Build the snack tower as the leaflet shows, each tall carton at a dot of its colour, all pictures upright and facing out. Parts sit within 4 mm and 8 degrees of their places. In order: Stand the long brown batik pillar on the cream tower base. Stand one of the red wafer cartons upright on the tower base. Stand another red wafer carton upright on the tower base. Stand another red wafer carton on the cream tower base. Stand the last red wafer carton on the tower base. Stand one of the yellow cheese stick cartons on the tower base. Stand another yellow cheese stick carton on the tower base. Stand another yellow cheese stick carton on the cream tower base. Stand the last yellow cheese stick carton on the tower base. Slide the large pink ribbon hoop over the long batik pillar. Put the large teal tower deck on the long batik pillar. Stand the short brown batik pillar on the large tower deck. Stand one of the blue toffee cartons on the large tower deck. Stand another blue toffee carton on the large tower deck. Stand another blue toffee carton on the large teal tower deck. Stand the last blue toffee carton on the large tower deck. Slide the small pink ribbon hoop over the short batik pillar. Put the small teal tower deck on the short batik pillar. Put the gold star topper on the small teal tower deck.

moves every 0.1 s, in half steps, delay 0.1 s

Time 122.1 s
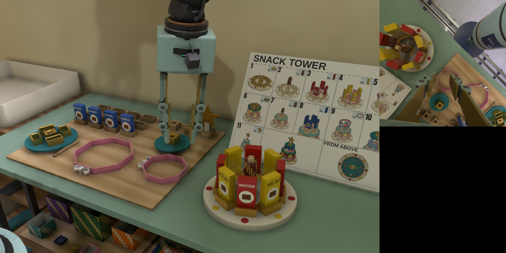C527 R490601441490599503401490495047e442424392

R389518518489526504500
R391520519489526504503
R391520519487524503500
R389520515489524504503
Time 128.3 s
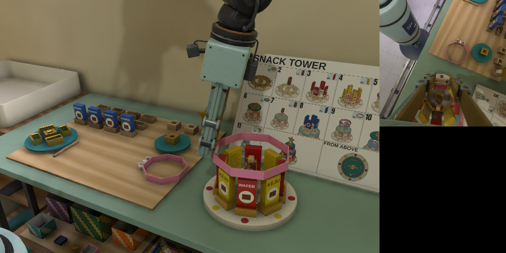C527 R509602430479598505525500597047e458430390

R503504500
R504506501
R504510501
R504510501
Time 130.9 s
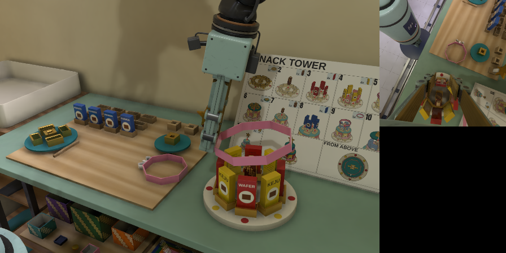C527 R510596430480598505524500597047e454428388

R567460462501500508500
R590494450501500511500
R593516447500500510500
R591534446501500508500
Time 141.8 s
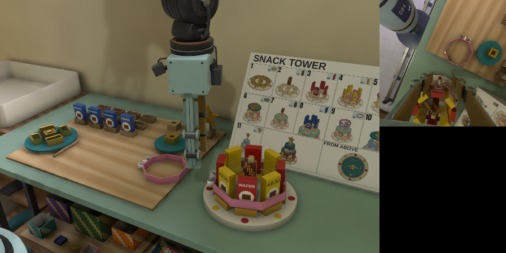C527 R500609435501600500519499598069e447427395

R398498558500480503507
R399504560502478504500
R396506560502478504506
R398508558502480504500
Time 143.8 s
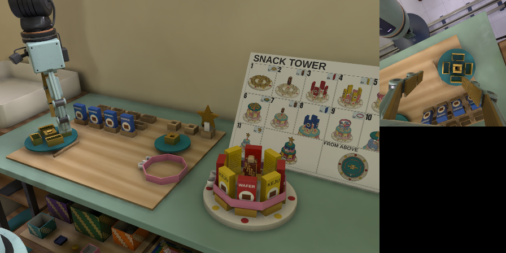C527 R399614494502600499451502587132e397430429

R437528536503488505500
R461530522503492505500
R482526509
R496516502
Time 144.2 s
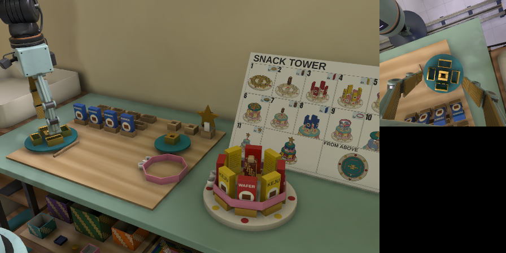C527 R388620500502600499444501583133e391435437

hold
hold
hold
R500508500
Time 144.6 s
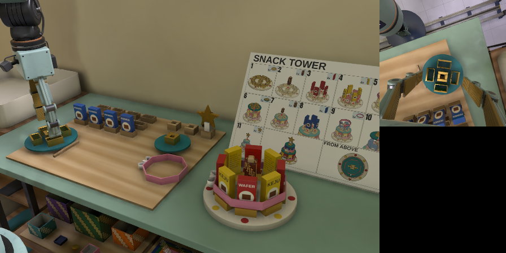C527 R388621500500600500444500583133e391435439

R500516500
R500526500
R498530499500500500487
R500526500
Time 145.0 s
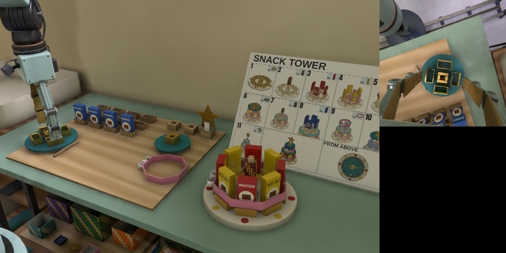C527 R388625500500600500444500583133e391437441

R500516500500500500500
R501508498
hold
R500500500
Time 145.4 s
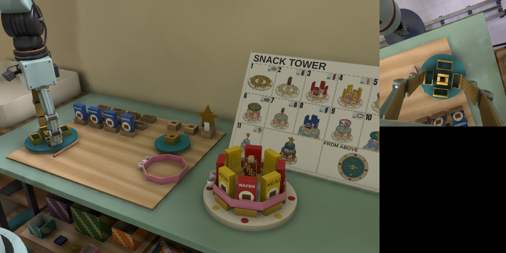C527 R388628500500600500444500583120e391439444

R500498500500500500492
hold
hold
hold
hold
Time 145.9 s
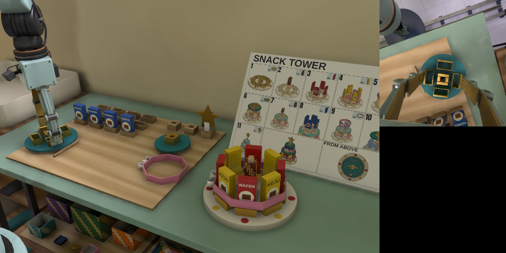C527 R388628500500600500444500583120e391439444

hold
hold
hold
R500488500
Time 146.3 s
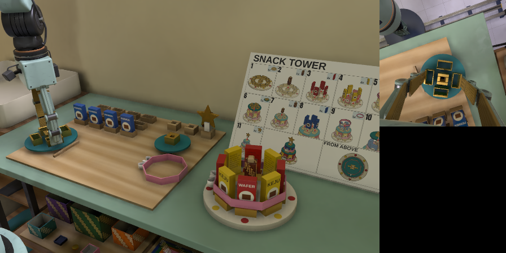C527 R388628500500600500444500583115e391439444

R500470500
R500438500
R503414500
R523404488500504500500
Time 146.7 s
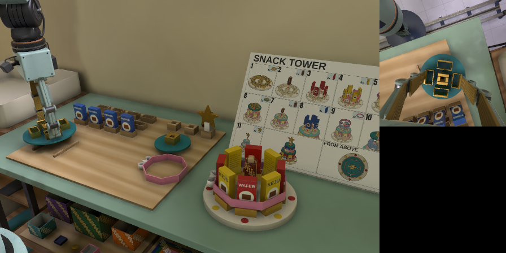C527 R388619500500600500444500583114e391436439

R546412476500508500500
R573434462499512502500
R589456452497514500500
R600476448496516499500
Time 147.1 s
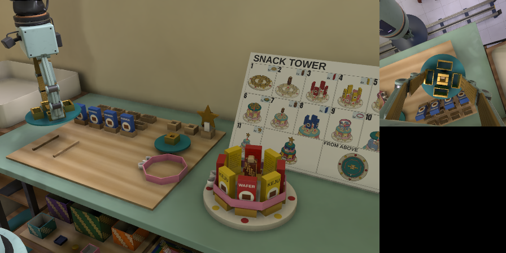C527 R398603495499600501449498586114e396427421

R603484447497518497500
R604492446498518496500
R604494446498518496500
R603494445498516496500
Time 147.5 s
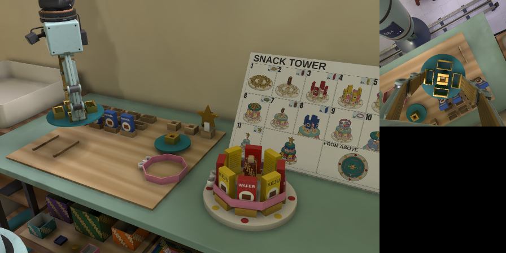C527 R419600484498600501460498592114e405423411

R604496446497516495500
R604494443497518495500
R604496446497518495500
R605496444497518495500
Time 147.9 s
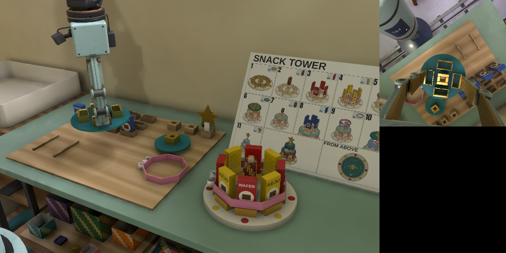C527 R440599473497600502471497596114e413422404

R603494445495518493500
R604494443495518493500
R604494446495516493500
R605496444497516495500
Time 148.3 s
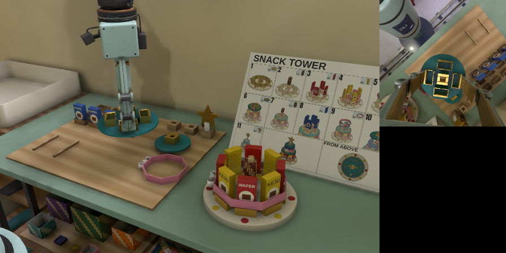C527 R460597462498600502483498599114e421421399

R604496443497518495500
R604494443497518495500
R604494446495518493500
R604496446495518493500
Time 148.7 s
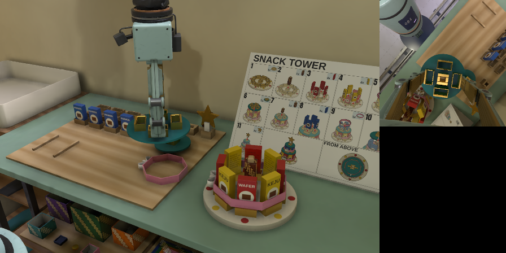C527 R481596451497600502495497600114e429422394

R604496446494516495500
R605494444495516496500
R603494445497518495500
R601496443497518495500
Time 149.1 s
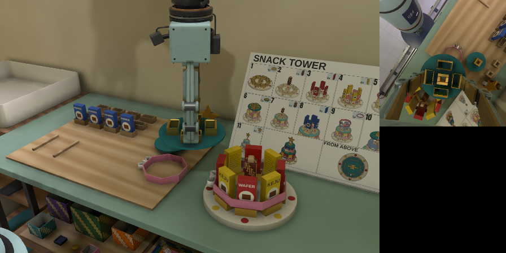C527 R502595440497600502507498600114e439423391

R600498448497516495500
R595502451495514496500
R585506453495514496500
R577512460497514495500
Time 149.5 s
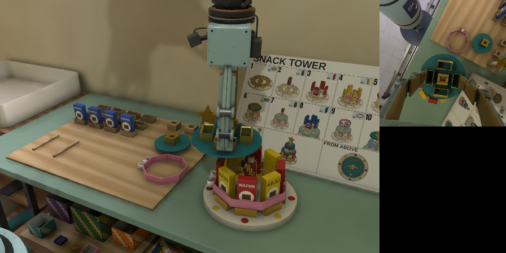C527 R522595430497600502518499598114e449426388

R565518465497510495500
R541522479497506495500
R518522491
R504514498
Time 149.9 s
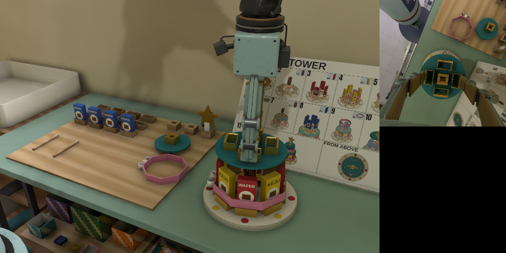C527 R533598424498600501524499597114e458429388

hold
R501500498
hold
hold
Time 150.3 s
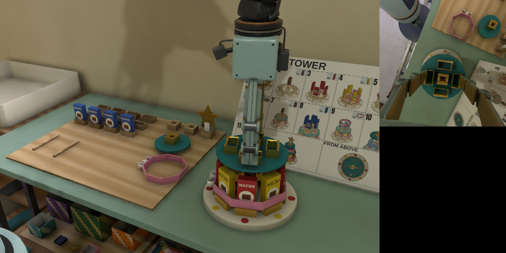C527 R533599424500600500524500597114e459430388

R500504500
R497508500
R497512500
R498514499
R500516500
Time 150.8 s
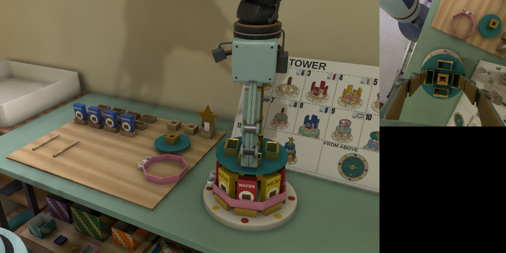C527 R533601424500600500524500597114e459430389

R500516500
R500514500
R500512500
hold
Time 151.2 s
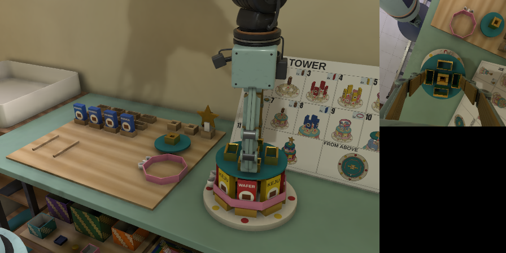C527 R533604424500600500524500597114e462431390

R500502500
hold
hold
R500502500500500500512
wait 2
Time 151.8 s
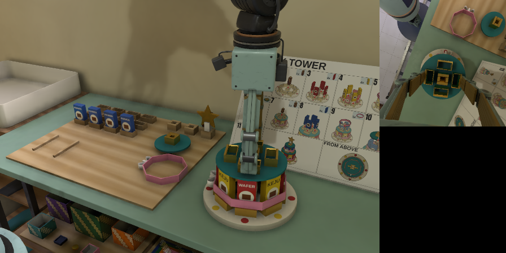C527 R533605424500600500524500597115e462432390

hold
hold
hold
R500492500
R500478500
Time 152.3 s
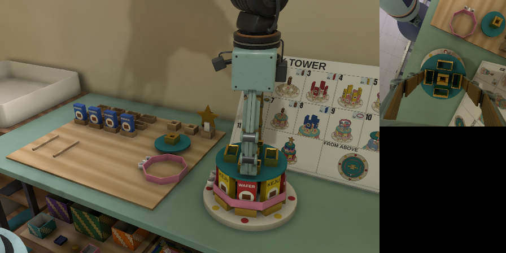C527 R533605424500600500524500597127e462432390

R499452502
R498424509500498500500
R492416532499490502489
R483434568499476502500
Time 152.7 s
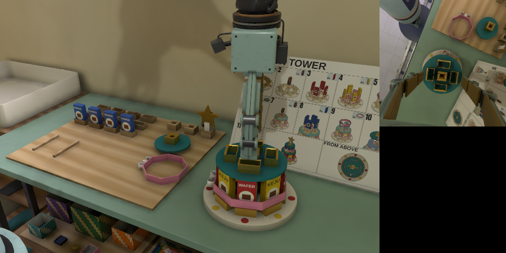C527 R532593425501600501523499597127e456428387

R477462600499466502477
R473482612499462502500
R473498615502460501487
R472508616503460503500
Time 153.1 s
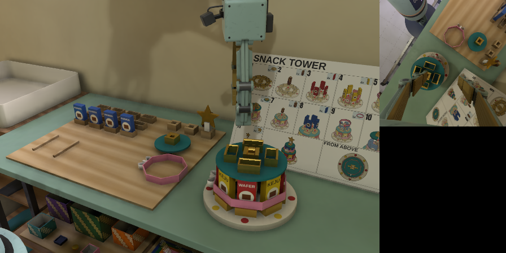C527 R528586444501600499500501600101e450427393

R470510618503460503486
R470512618503460503500
R472512616504460501486
R472510616504460501500
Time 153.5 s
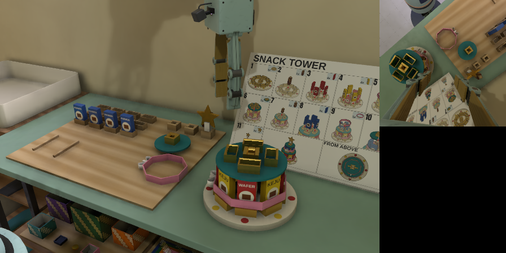C527 R522587468500600498472502596078e451431405

R472514616504460501487
R473516615504460501500
R475520609504462501489
R475524603504464501500
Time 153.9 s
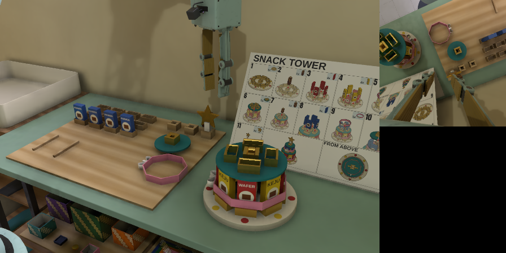C527 R516590491500600498446502584056e452436419

R478536593504468501493
R479550579504474501500
R487562557504482501500
R492568532506490499500
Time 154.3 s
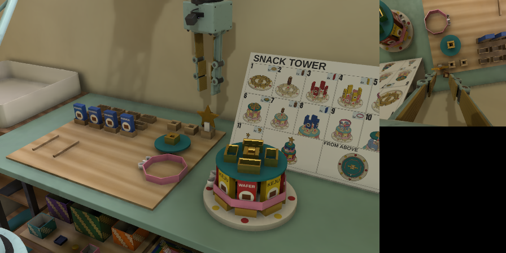C527 R512598509500600498430501571043e453444432

R497560513506494499500
R497546503
R500528500
R500510500
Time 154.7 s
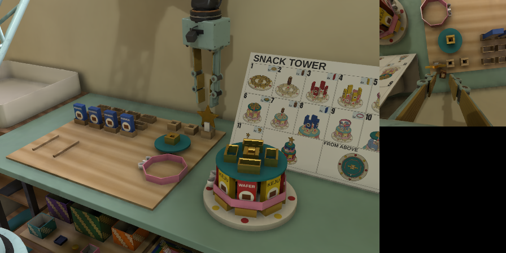C527 R511609511500600499427500569043e456449439

hold
hold
hold
R500508500
R500518500
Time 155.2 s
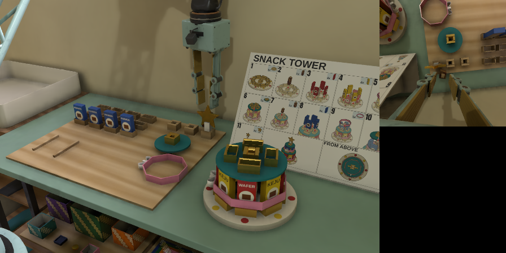C527 R511609512500600500427500569043e457449439

R500534500
R500544500
R500548500
R500544500500498500486
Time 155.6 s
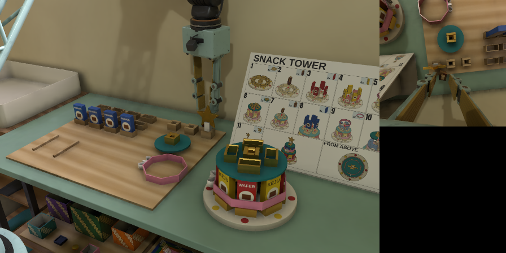C527 R511615511500600500427500569043e459452441

R500530500
R500520500
R500508500
hold
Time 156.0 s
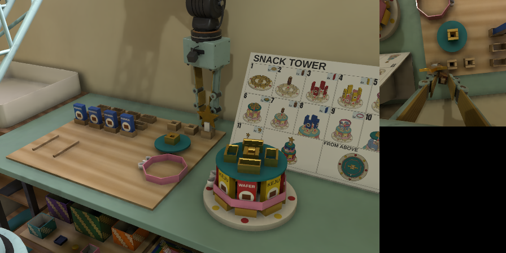C527 R511622511500600500427500568029e461455444

hold
R500500500500500500492
hold
hold
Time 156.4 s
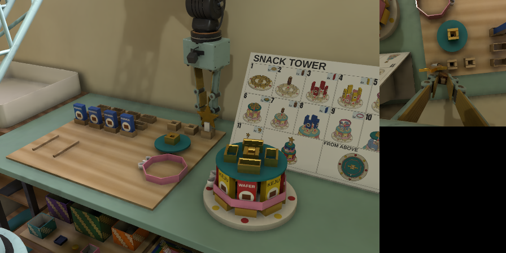C527 R511622512500600500427500568025e461455444

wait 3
R500488500
R500470500
R500440500
R500418500
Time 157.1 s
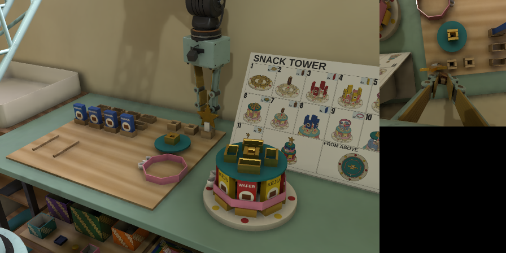C527 R511620512500600500427500568025e460454443

R500398500
R501394496
R506402471499496502500
R513416446499492502500
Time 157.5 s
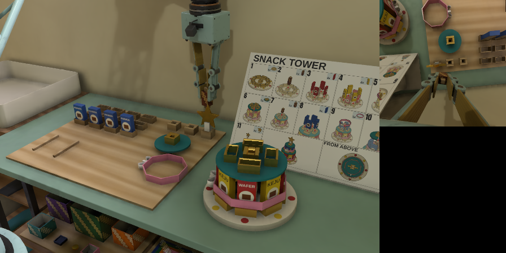C527 R511601511501600501427500568025e454446435

R520438418499488502500
R525460404499484502500
R526478392496482502500
R528486391497482500500
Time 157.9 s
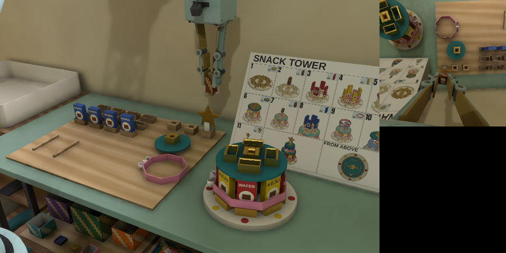C527 R515587497500600502421499562025e450437421

R528492391496482499500
R526494389496482499500
R526496389494482501500
R528496391494484501500
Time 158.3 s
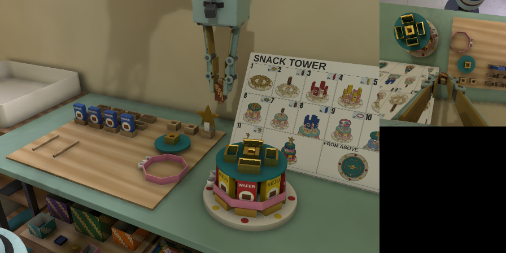C527 R520585475500600502414499551025e450431408

R528494391496484499500
R528494391496482499500
R526496392496482499500
R525498397494484501500
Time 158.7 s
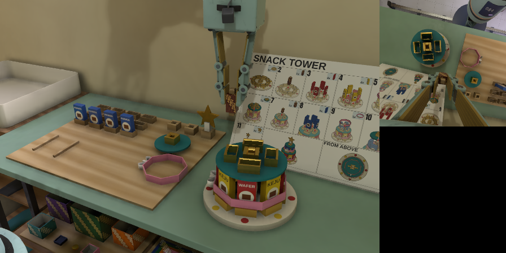C527 R526584452500600502408499540025e449428396

R522502401493484499500
R522506410494484498500
R519514423496488499500
R516520436496490499500
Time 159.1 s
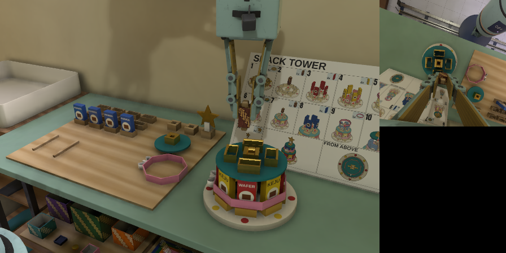C527 R530584433499600501404499529025e449426387

R511524462
R504522483
R501514496
R500506500
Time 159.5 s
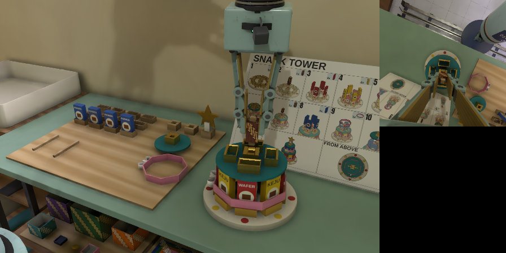C527 R533588424499600500403499525025e452426385

hold
hold
R500504500
R500508500
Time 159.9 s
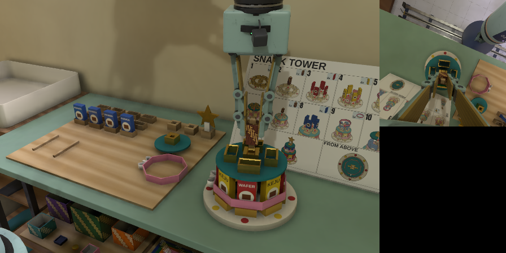C527 R532588424500600499403500524025e452427385

R500514500
R500516500501498498500
R500518500
R498516499
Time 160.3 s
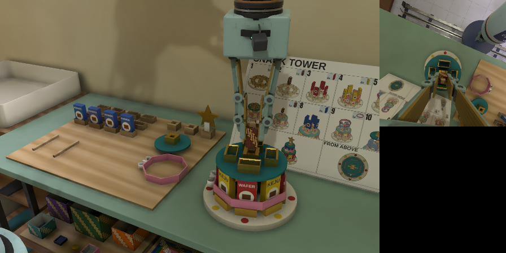C527 R533591424500600500403500524025e453427386

R500516500
R500512500
R500508500
hold
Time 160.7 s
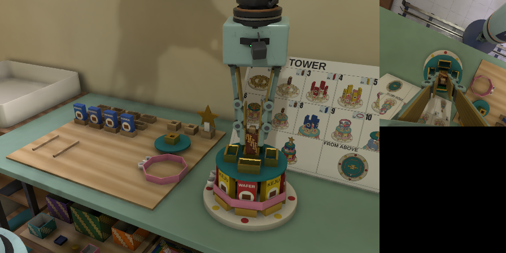C527 R532594424500600500403500524025e455428387

hold
R500504500499500502511
hold
hold
